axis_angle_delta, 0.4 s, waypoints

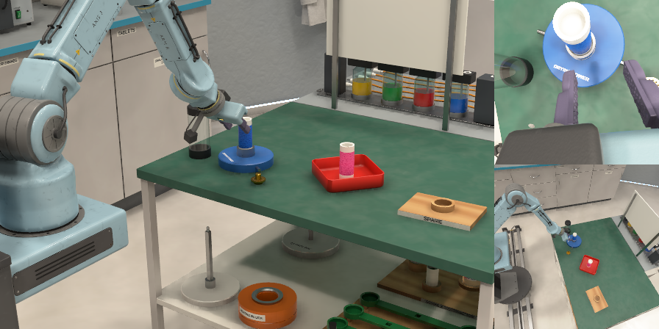R 668 33 118, 67 0 -74, 1 -100 1, 44. Base. Camera -799 -1170 762, 73 57 -37, 61 -79 -2

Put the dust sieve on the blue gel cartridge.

position: -5.6 -8.3 -7.2; rotation: 0.04 0.81 -0.58 13.3
base: 0.0 0.0 0.0
